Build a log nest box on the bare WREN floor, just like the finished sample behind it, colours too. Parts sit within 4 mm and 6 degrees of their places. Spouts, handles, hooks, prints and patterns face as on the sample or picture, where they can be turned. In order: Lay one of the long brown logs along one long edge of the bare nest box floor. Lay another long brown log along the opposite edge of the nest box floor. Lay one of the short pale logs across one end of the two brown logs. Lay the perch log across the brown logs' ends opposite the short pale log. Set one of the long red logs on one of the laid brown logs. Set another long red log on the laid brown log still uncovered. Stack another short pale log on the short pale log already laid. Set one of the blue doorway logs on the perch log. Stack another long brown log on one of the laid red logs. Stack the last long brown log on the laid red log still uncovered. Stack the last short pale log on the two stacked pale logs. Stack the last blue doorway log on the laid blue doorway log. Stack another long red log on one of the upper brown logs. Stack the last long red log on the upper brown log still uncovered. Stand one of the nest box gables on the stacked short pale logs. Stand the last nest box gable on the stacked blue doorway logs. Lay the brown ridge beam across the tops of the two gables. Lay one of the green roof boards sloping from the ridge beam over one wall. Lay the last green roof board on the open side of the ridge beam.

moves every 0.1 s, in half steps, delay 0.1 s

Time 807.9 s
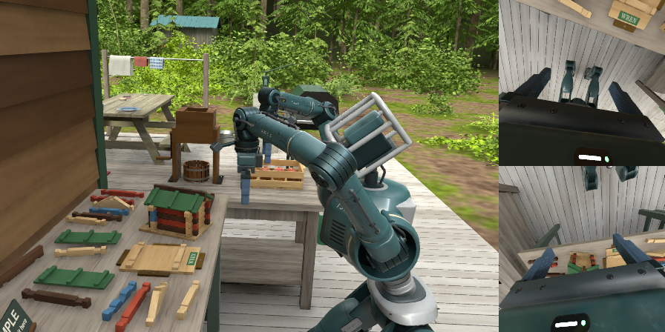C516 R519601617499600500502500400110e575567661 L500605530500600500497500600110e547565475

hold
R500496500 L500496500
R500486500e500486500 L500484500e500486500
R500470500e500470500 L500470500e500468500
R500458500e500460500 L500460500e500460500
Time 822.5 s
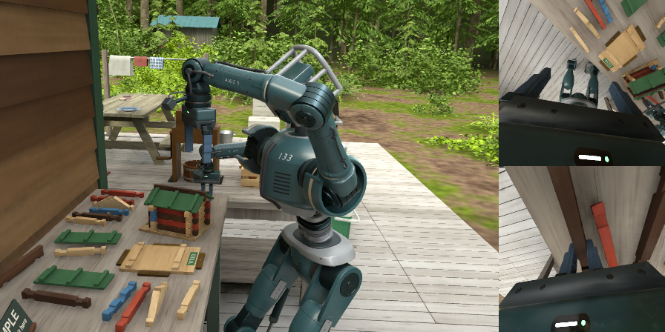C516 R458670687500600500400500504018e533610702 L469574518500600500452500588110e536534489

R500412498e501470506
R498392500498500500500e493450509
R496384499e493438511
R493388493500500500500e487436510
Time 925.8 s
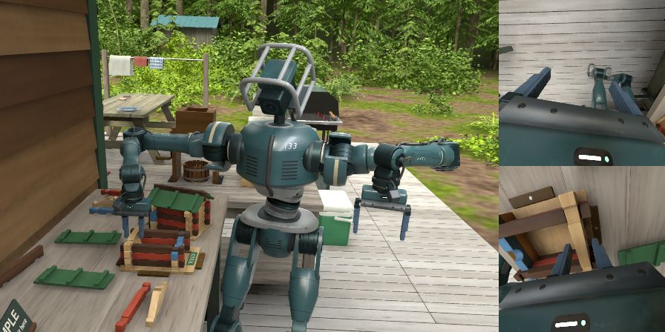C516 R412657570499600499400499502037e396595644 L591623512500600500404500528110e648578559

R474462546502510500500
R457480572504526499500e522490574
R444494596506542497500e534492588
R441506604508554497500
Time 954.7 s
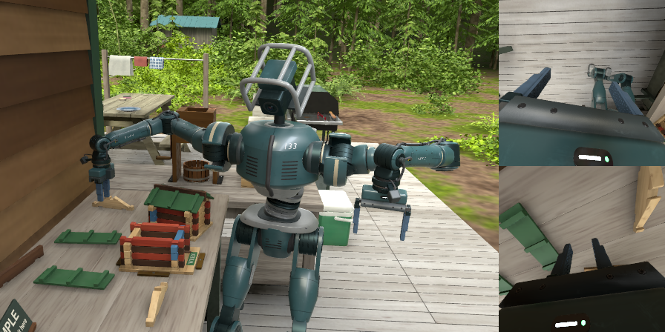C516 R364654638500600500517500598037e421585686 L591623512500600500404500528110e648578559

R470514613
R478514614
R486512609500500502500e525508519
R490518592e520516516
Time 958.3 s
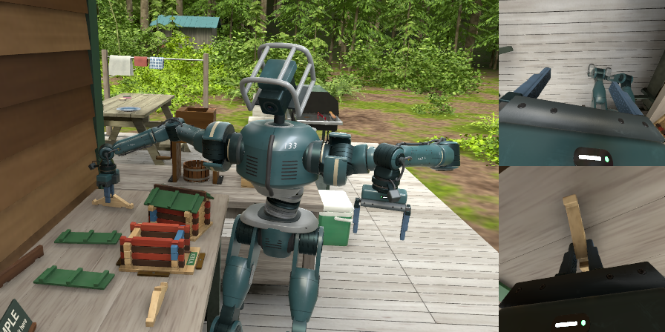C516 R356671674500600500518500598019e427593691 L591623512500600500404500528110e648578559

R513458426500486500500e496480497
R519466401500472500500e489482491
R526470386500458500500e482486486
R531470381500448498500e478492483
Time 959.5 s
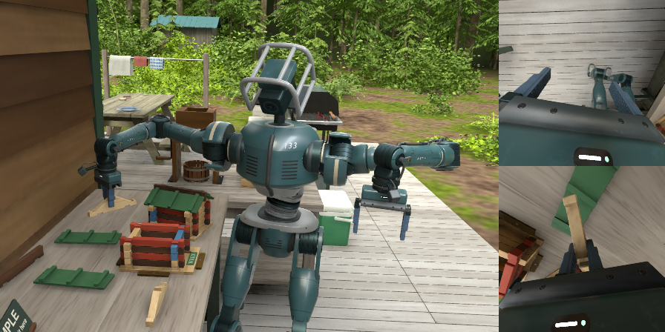C516 R381648606499600500423500564019e413588678 L591623512500600500404500528110e648578559

R568472398500444500500
R572474400500444500500
R574476402500446498500
R577484407500454498500
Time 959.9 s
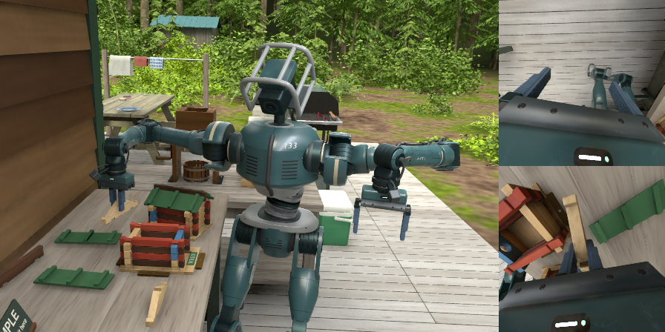C516 R396642584499600499403499526019e403590663 L591623512500600500404500528110e648578559

R576494414500464498500
R560512434498478498500
R540524454498490500500
R520518479
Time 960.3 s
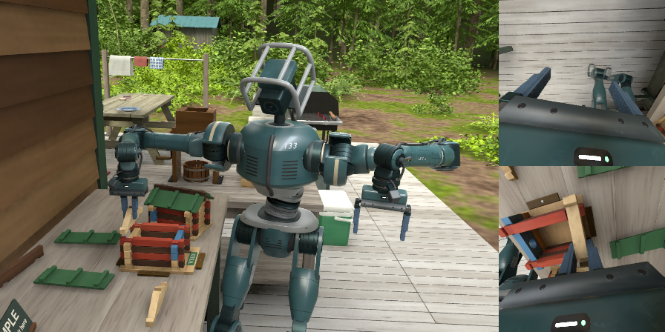C516 R411642568500600499400500502019e396594644 L591623512500600500404500528110e648578559

R505506493
R500500500
hold
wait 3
R498500502
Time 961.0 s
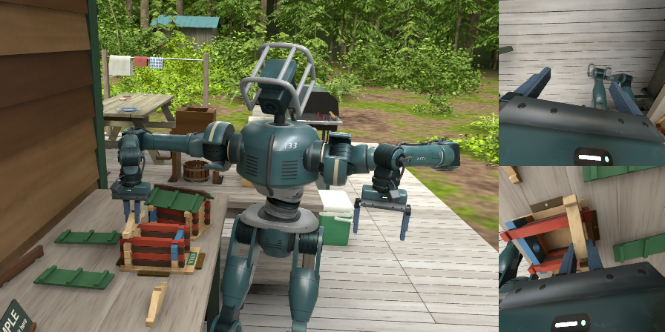C516 R412644566499600498400499502019e395594640 L591623512500600500404500528110e648578559

hold
hold
hold
R498508500
R496516501502500500500
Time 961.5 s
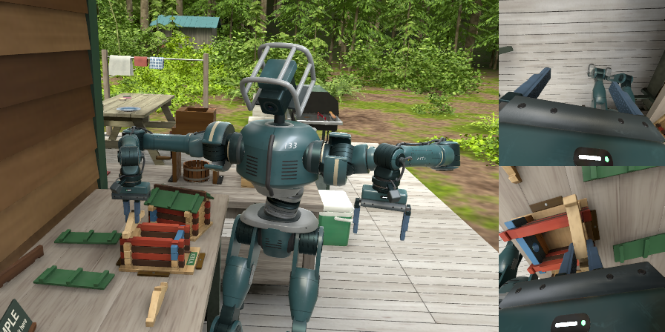C516 R412644566499600498400499502019e395594641 L591623512500600500404500528110e648578559

R496518501
R498514500
R500512500
R502512500
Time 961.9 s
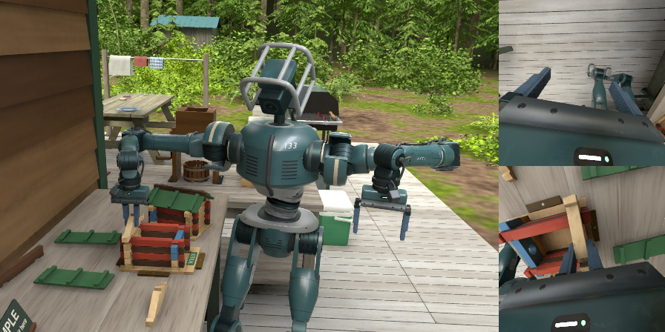C516 R412647566500600499400500502019e395595641 L591623512500600500404500528110e648578559

R502512500
R500510500
R500506500
hold
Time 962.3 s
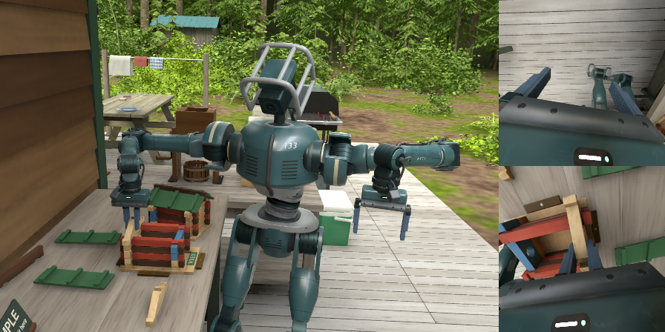C516 R412650566500600499400500502019e395595641 L591623512500600500404500528110e648578559

hold
R500502500500500500519
hold
hold
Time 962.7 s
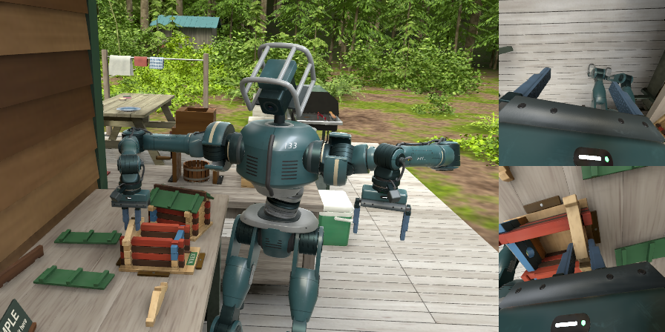C516 R412650566500600499400500502029e395595641 L591623512500600500404500528110e648578559

hold
R500486500
R500460500
R503442496
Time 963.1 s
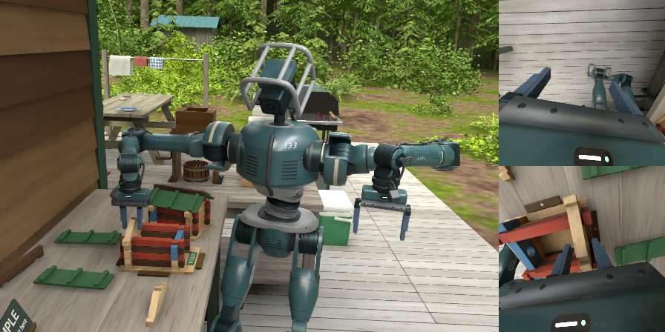C516 R412648566500600499400500502038e395595641 L591623512500600500404500528110e648578559

R508438487
R516450468504500498500
R525472444506500499500e494502420 Le500502500
R536490423510498499500e498502393
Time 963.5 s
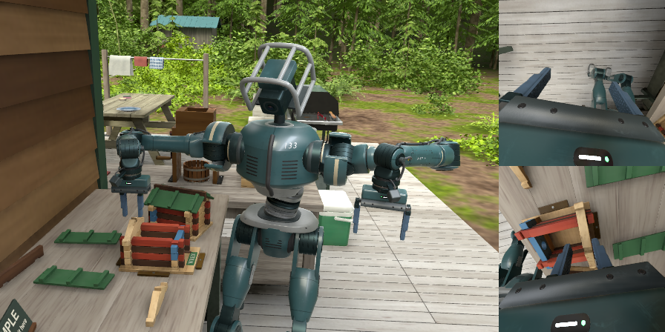C516 R414636561500600500400500502038e394595635 L591623512500600500404500528110e648578559

R544500408512498498500
R548514403514500500500
R546526405514500500500
R546538407514500500500
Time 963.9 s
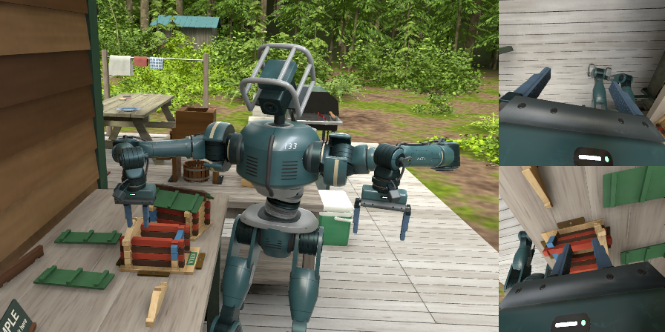C516 R424637541500599510400500502038e396596609 L591623512500600500404500528110e648578559

R546544407512500500500e552500388
R544548408510500499500e558494400
R543546408506500499500
R543548408
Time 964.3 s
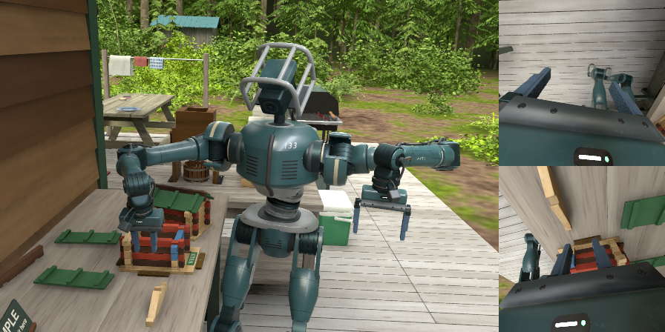C516 R434646520501598520400500502038e408597584 L591623512500600500404500528110e648578559

R541550410500500500500
R535550425
R523550447
R512542470
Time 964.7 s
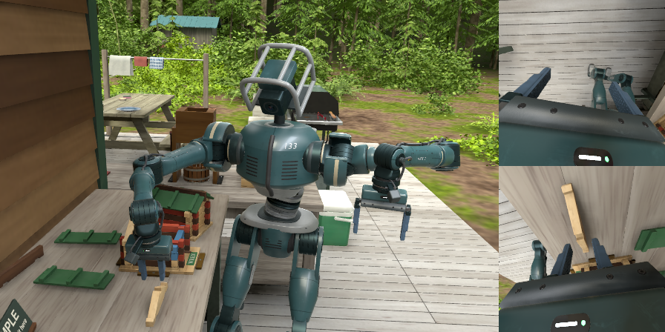C516 R443656502501598522400500502038e425600566 L591623512500600500404500528110e648578559

R502522488
hold
hold
hold
R499516504
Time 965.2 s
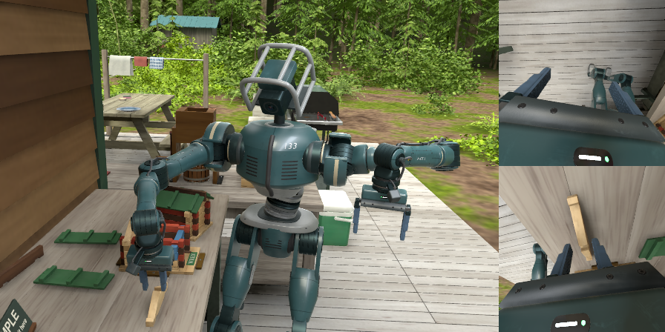C516 R444660500501598521400500502038e430603563 L591623512500600500404500528110e648578559

R499532510500498502500
R499540510
R499538508
R499536508
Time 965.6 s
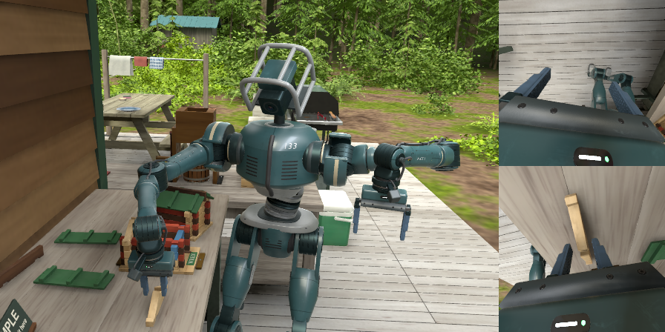C516 R444666501500598521400499501038e429605564 L591623512500600500404500528110e648578559

R499530508
R501518504
hold
R500500500
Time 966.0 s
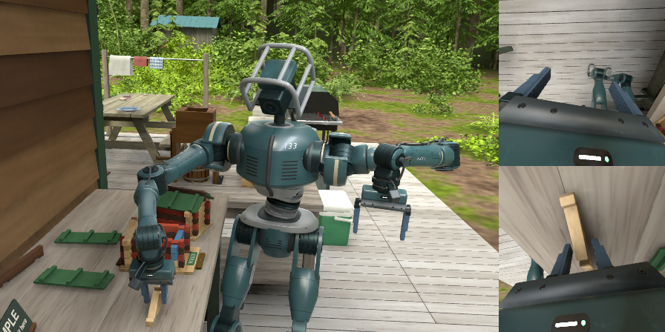C516 R444672503500598521400500501038e428608565 L591623512500600500404500528110e648578559

hold
R500500500500500500462
hold
hold
hold
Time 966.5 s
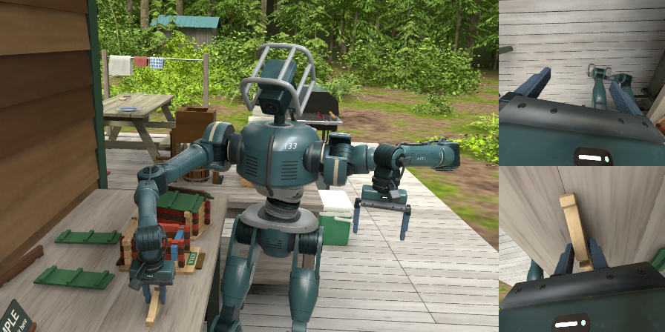C516 R444672503500598521400500501025e428608565 L591623512500600500404500528110e648578559

hold
hold
R500496500
R500476500
R500450502
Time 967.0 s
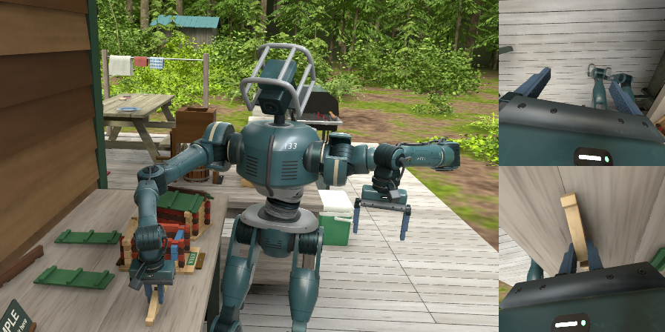C516 R444671503500598521400500501019e428608565 L591623512500600500404500528110e648578559

R502428518
R503412536
R505408552
R506412564
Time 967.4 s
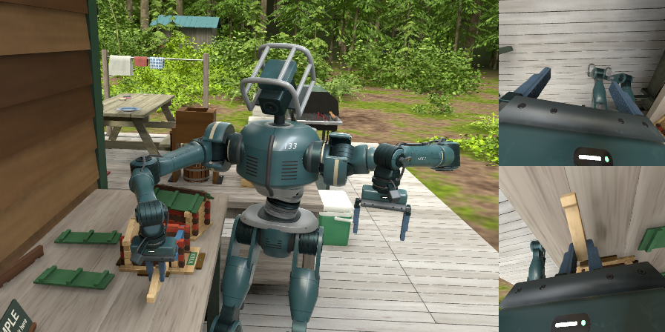C516 R444655508499598520400499501019e422602568 L591623512500600500404500528110e648578559

R508426574e448456549
R507442582502500498500e452460553
R508466596e448480567
R510486608
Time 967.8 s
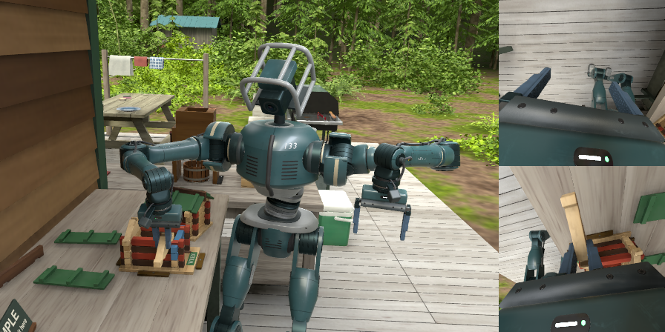C516 R445640525499598520400499501019e411593579 L591623512500600500404500528110e648578559

R508494612
R510496612502502500500
R510500608
R509504600
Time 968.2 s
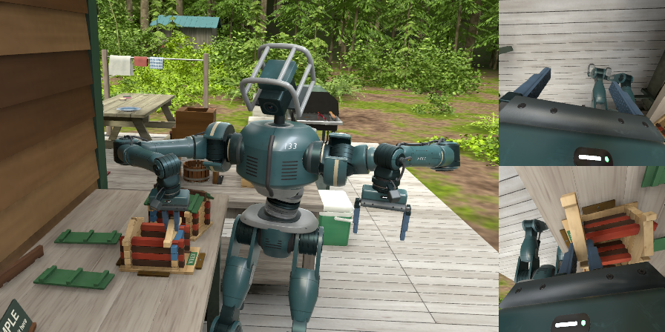C516 R447639547499598520400499501019e401593596 L591623512500600501404500528110e648578559

R506514578
R505524554
R504520528
R501506508500500500500
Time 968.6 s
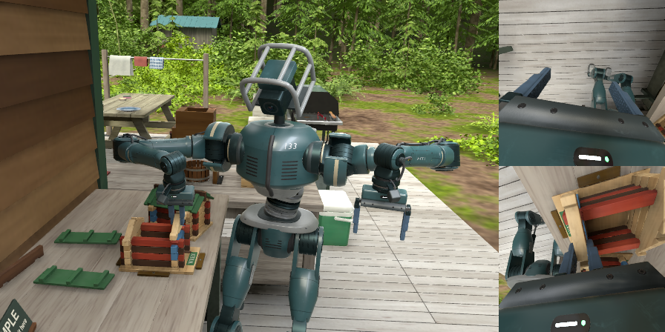C516 R448643565500598521400500501019e396594609 L591623512500600500404500528110e648578559

R500500500
hold
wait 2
R498508500
R496516502500500502500
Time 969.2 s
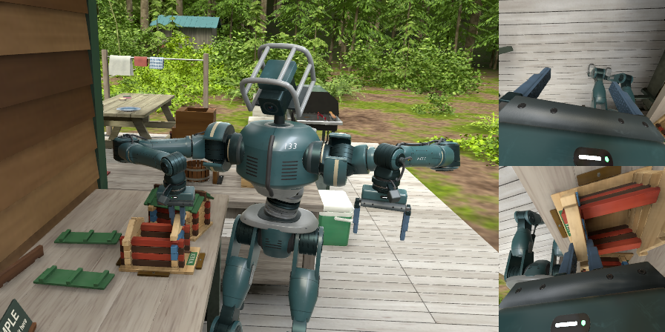C516 R448643565500598520400500501019e396595609 L591623512500600500404500528110e648578559

R498516502
R500512500
R500512500
R500512500
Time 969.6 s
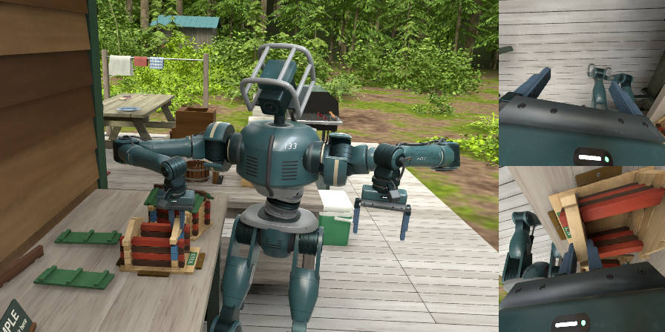C516 R448647566499598520400499501019e396596610 L591623512500600500404500528110e648578559

R500512500
R500512500
R500508500
hold
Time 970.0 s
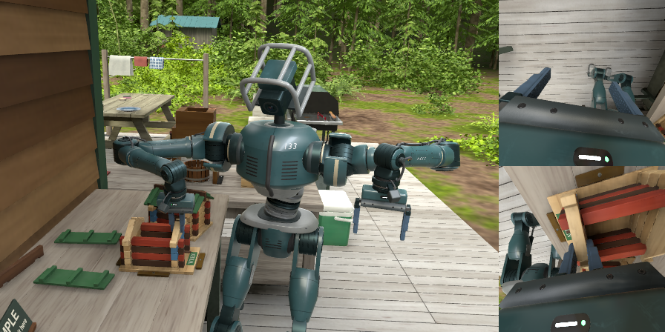C516 R448650566499598520400499501019e396597610 L591623512500600500404500528110e648578559

hold
R500500500498500500517
hold
hold
hold
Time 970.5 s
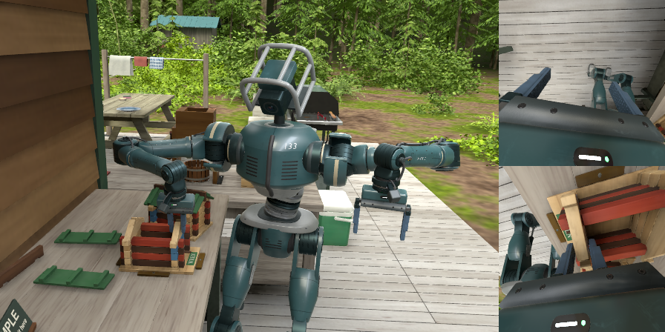C516 R448650566499598520400499501031e396597610 L591623512500600500404500528110e648578559

R500496500
R500482498502500500500
R499464494
R501454492e501478492
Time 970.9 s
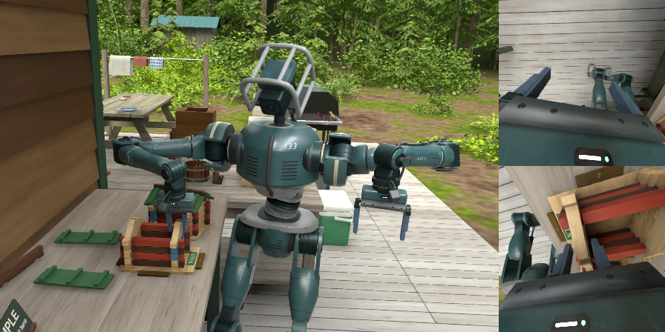C516 R448648566499598520400499502036e396596610 L591623512500600500404500528110e648578559

R501448494
R501446496
R500450498
R500470500
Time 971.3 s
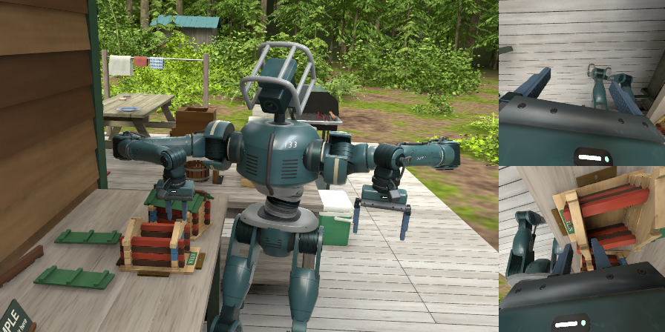C516 R448637564499598520400499502036e397592608 L591623512500600500404500528110e648578559

hold
R500500500
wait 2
R500500500
B501500504
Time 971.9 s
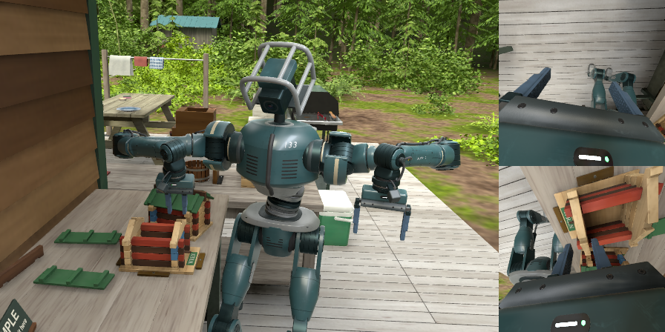C516 R448633564499598521400498502036e397591607 L591623512500600500404500528110e648578559

B502498518
B503495536
B505493551
B506493558
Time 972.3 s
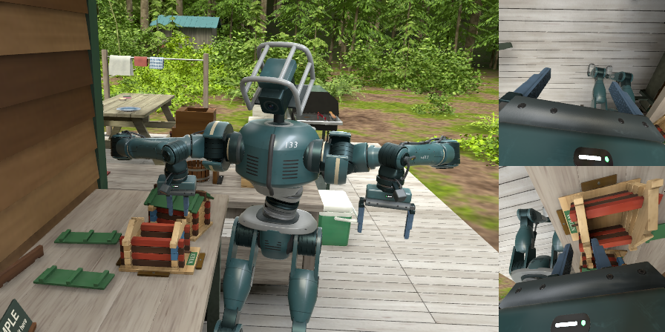C516 R450633559498598520400498496036e397591600 L596623515500600500403500522110e650578565

B506493558
B505494551
B504495538
R500500500500500498500 B502498520
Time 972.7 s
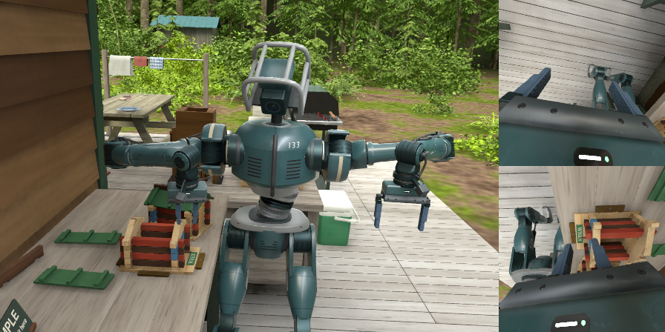C516 R458633546494598520402498481036e399591575 L609623525500600500400500507110e655578585

hold
hold
hold
hold
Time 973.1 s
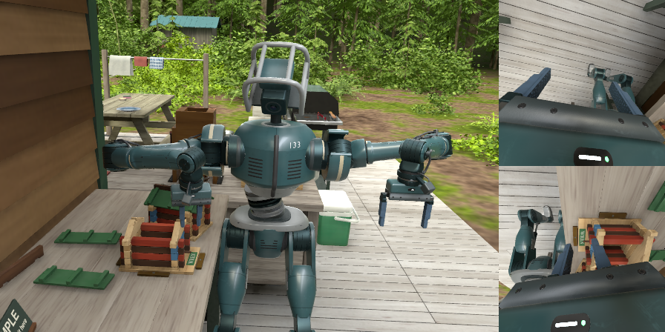C516 R461633542494598520403499475036e400591570 L613623529500600500400500502110e656578589

hold
R496498501500502500496
R472494504500506500500
R446492507500514500500
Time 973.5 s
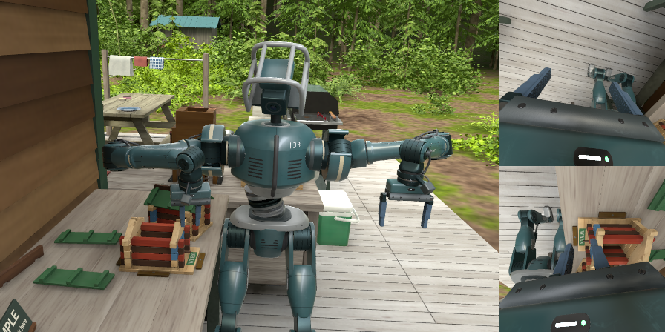C516 R460633542495598520403499477032e400591571 L613623529500600500400500502110e656578589

R425496510502532500500
R413502511504548501500
R419504511504556501500
R429504509504560501500
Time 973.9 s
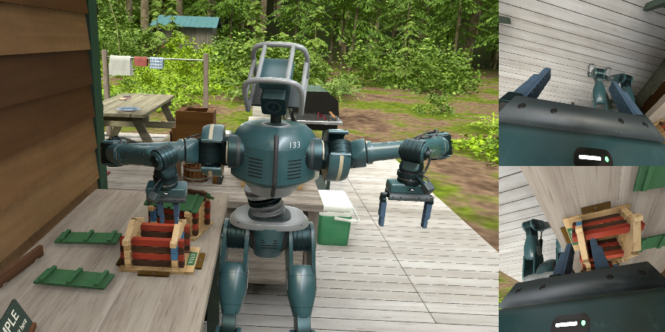C516 R443632544501598522400500505032e394592585 L613623529500600500400500502110e656578589

R435504508504560499500
R437504508504560499500
R438504506504560499500
R438504506504560499500
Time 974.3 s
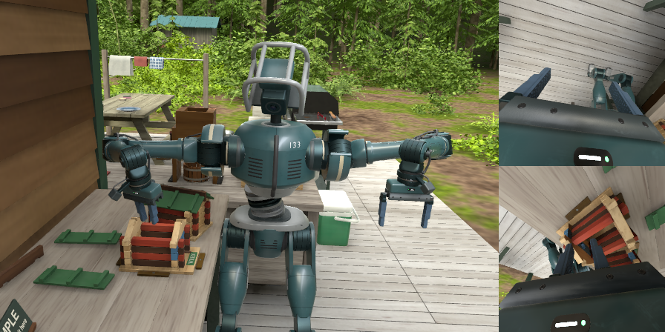C516 R429633546512597522413500549032e390592600 L613623529500600500400500502110e656578589

R438504506502560500500
R438504506502560500500
R438506504502560498500
R438508504502558498500
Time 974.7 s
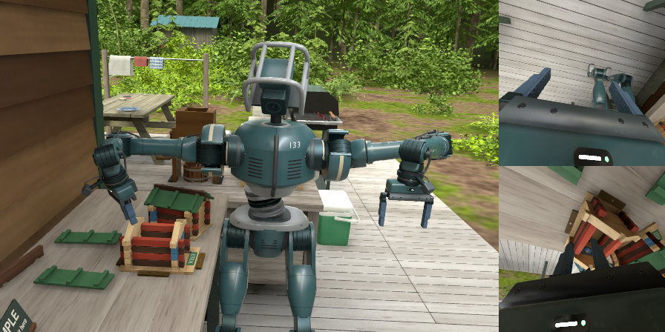C516 R415634547523596516445500583032e390592611 L613623529500600500400500502110e656578589

R436510504502558498500e501502536
R436514504502560498500e502504534
R436518502500560498500e502504534
R436522502500560498500e504502532
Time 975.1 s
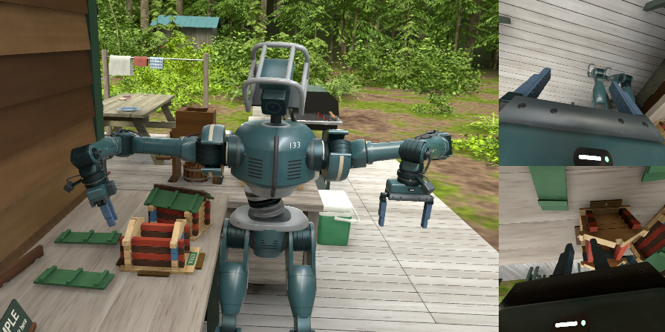C516 R401637547530595504488500599032e390592620 L613623529500600500400500502110e656578589

R436522504500560498500
R434522505500560498500
R434522503500560498500
R434524503498560498500
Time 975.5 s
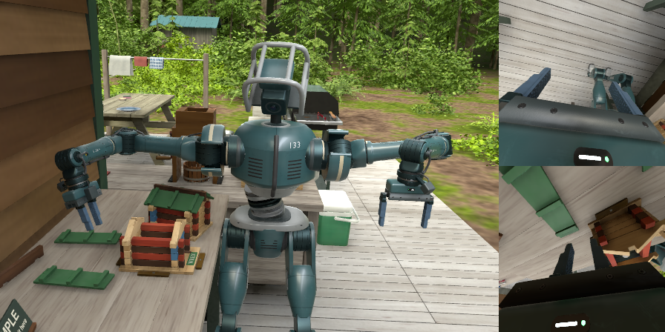C516 R388641548532594491528500596032e392592626 L613623529500600500400500502110e656578589

R432524503498560498500
R430522505498560498500e502504516
R430522505498560498500e504506514
R430522503498560500500e501504510
